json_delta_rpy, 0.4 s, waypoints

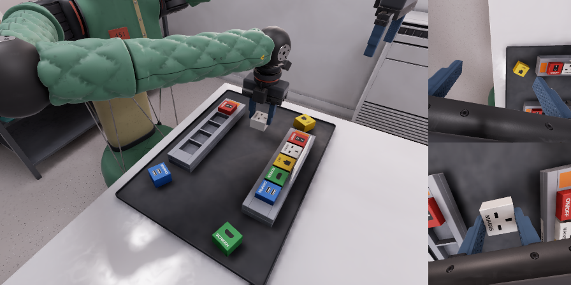R 710 75 77, 0 1 -100, 96 27 0, 44. L 868 315 268, 0 0 -100, 0 -100 0, 110. Camera 1040 -421 538, -52 49 -70, 69 72 -1

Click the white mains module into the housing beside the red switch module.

{"right": {"position": {"x": -82.9, "y": -42.2, "z": 27.5}, "rotation": {"roll": -0.4, "pitch": -0.1, "yaw": -1.4}, "grip": 0.30}, "left": {"position": {"x": -0.3, "y": 0.4, "z": 0.2}, "rotation": {"roll": 0.1, "pitch": -0.1, "yaw": 0.0}}}
